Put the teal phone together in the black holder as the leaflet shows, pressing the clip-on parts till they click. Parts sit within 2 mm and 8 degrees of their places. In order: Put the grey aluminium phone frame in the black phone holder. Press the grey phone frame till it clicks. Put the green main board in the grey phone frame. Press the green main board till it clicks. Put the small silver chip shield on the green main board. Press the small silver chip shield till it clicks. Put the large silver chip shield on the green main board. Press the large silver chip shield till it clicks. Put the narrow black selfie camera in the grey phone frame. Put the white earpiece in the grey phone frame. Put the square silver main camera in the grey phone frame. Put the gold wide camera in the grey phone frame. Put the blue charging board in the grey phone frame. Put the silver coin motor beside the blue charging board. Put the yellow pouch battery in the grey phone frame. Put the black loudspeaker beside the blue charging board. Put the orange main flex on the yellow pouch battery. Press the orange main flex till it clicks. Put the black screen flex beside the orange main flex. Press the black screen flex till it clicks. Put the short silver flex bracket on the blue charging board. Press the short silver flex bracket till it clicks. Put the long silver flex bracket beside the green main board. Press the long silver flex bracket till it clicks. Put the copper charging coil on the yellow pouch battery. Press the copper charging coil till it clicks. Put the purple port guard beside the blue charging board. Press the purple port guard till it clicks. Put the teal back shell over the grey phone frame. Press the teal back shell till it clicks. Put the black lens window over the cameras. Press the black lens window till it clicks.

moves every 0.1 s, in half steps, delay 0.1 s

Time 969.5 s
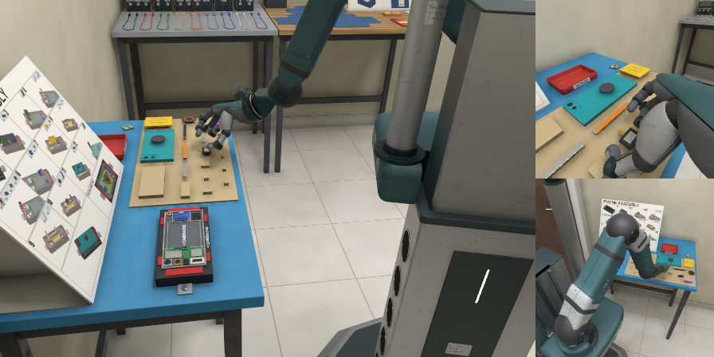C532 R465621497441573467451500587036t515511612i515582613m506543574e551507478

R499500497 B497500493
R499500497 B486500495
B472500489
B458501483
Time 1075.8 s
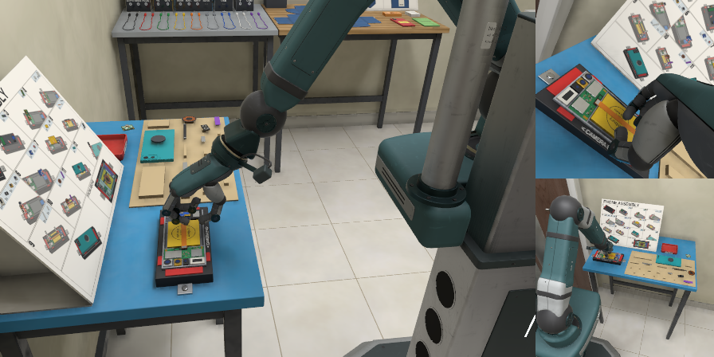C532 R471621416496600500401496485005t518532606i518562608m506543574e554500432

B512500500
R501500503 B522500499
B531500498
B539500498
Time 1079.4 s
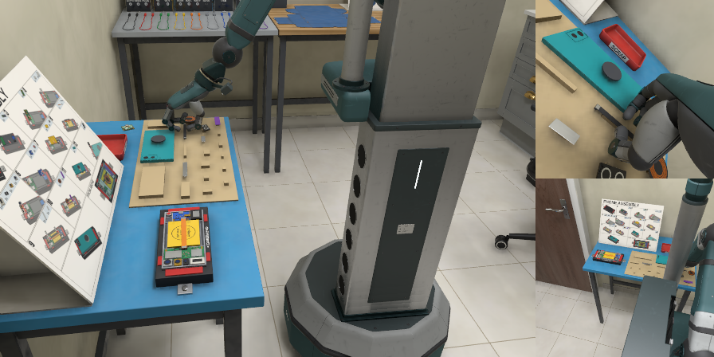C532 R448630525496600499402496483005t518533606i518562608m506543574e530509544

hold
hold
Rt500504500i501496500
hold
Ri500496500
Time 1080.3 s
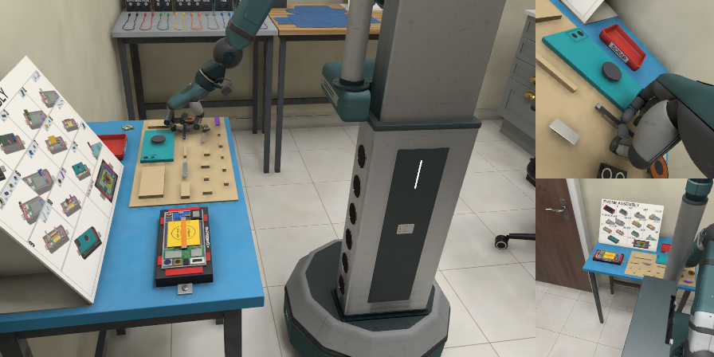C532 R448630525496600499402496483000t518535606i519556608m506543574e530509544

Rt500501500i500500499
Rt500503499i500500499m500500497
Rt500504500i500498500m501500500
Rt500505501m500500501
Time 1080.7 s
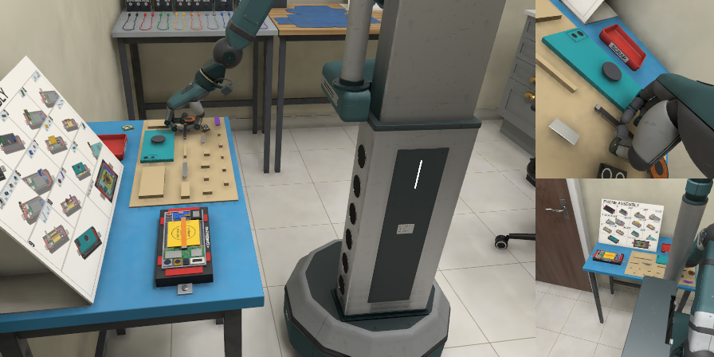C532 R448630525496600499402496483000t518535606i519554607m506543573e530509544

Rt500501501i500500501
Rt500502499i500500499m500500499
Rt500502498i500497498m500500497
Ri500497499
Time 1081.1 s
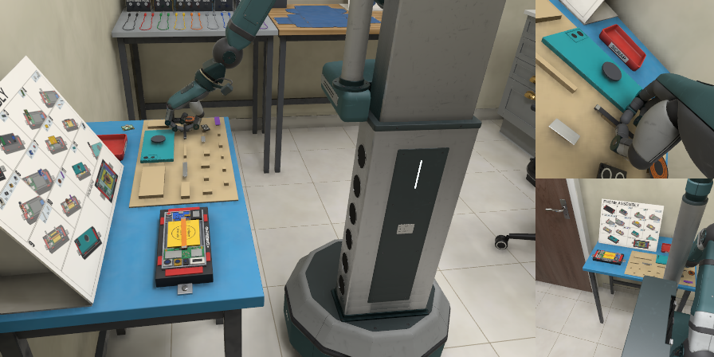C532 R448630525496600499402496483000t518537607i519553607m506543574e530509544

Rm500500497
Ri500499500m500500497
hold
hold
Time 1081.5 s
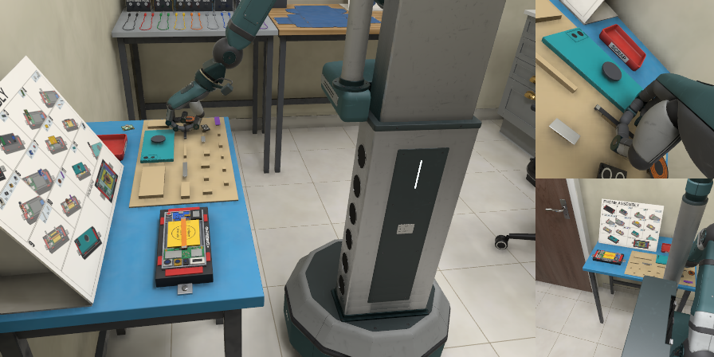C532 R448630525496600499402496483000t518537606i519551607m506543570e530509544

hold
R500498500
R500496500
R500494500t500502499i500499500m500501499
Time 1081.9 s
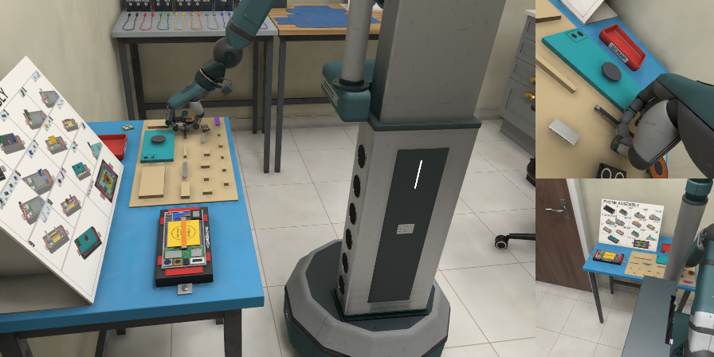C532 R447630525496600499402496483000t518537606i519551607m506543569e530509544

R500494500
R502494501
hold
R500498500t500502500
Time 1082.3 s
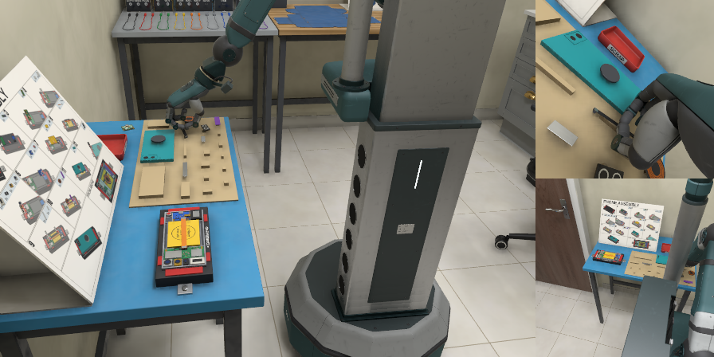C532 R448629525496600499402496483000t518538605i519551607m506544568e531508545

hold
hold
R503492499i500499500
R504484495502498501500
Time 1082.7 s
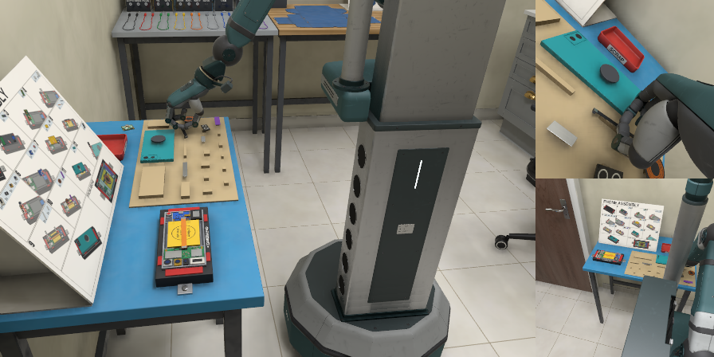C532 R447629525496600499402496483000t518539606i519551607m506544568e531508545

R506486481504492499500t500499500i500501500m500499501
R508492467507486498500t500496500i499507500m500499504
R511496457507482498500t500494501i499510500m500499504
R511498459506484500500m500499504
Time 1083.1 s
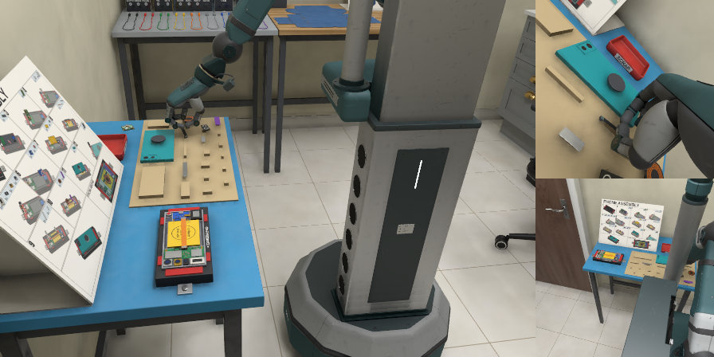C532 R449626521497600502403498475000t518537606i519555607m506543571e532507543

R509504471504488499500t500497500m500500502
R505510485m500501502
R502508492500498500500
hold
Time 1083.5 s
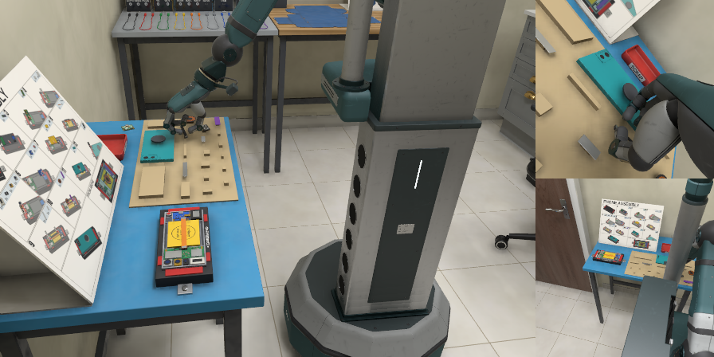C532 R450627516497600504405499468004t518533606i518561608m506543574e532507540

hold
hold
R500506500
R500512500
R500512500
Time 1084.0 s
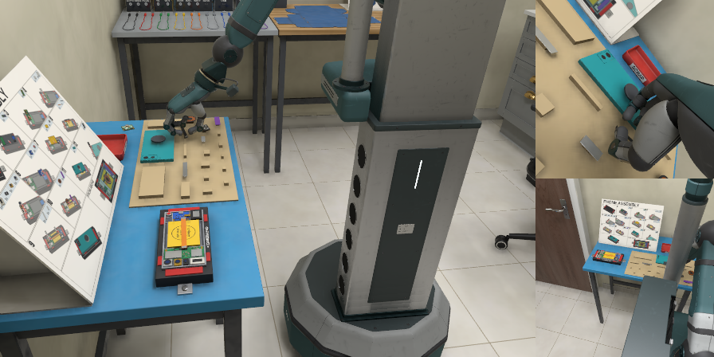C532 R450628516497600504405499468005t518533606i518561608m506544574e532508540

R502508501
R502504501
hold
hold
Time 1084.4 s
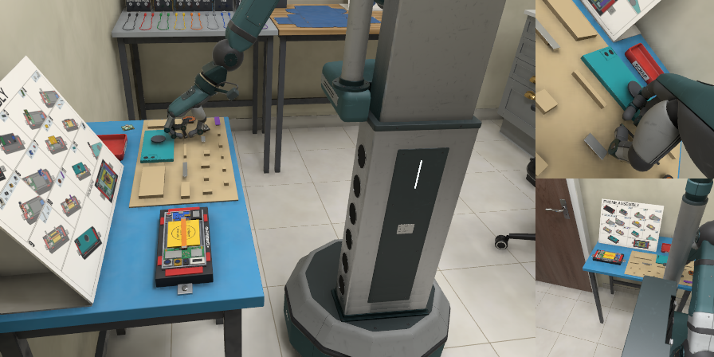C532 R450630516497600504405498468005t518533606i518561608m506544574e531509540

hold
hold
hold
R501500503
hold
R500500500
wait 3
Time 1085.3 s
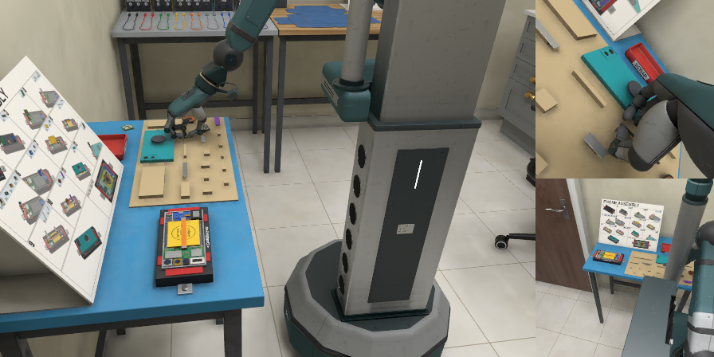C532 R450630516497600504405498468005t518533606i518561608m506544574e531509540

R500502500t500505500i500495500
hold
R500500500i500495500
Ri501495500
Ri501495500
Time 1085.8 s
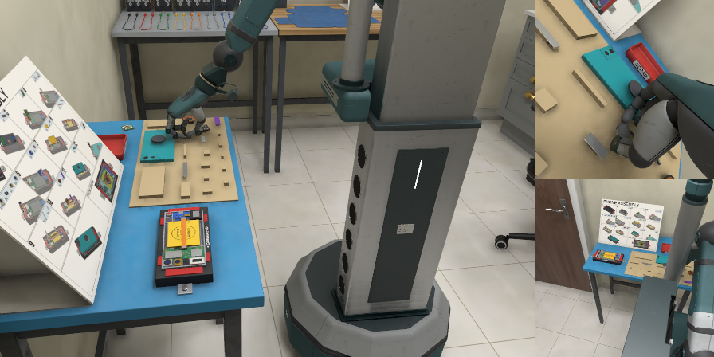C532 R450630516497600504405498468000t518537606i519556608m506544574e531509540

Rt500499500i500499500
Rt500499499i500499498m500500499
Rm500500497
Rt500502499i500497499
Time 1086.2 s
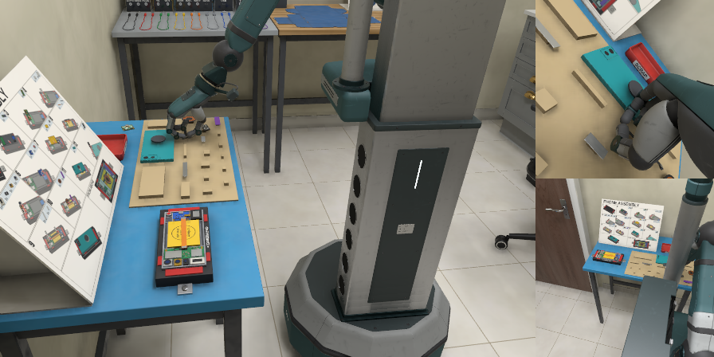C532 R450630516497600504405498468000t518536606i519554608m507544574e531509540

Rm500500497
Rm500500497
hold
Rm500500498
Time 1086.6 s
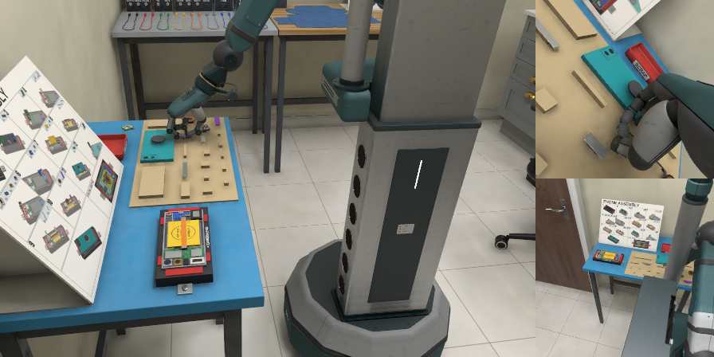C532 R450630516497600504405498468000t518537606i519554608m507544570e531509540

hold
R500498500
R500496500
R500494500
